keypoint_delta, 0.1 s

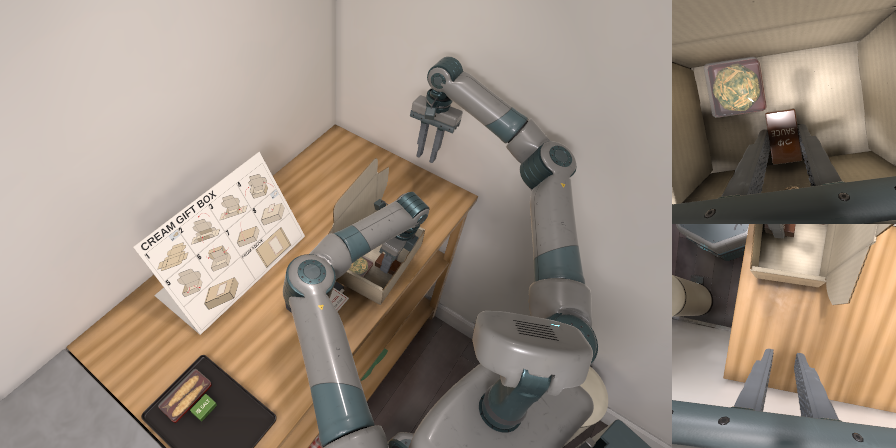R 263 965 1046, -4 100 -5, -83 0 56, 30. L 153 1156 801, -12 99 8, 55 0 83, 39. Base. Camera 1182, 0 77 63, 100 0 0

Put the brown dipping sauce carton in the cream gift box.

R500500500 L500501500509500513492500488 B500500500
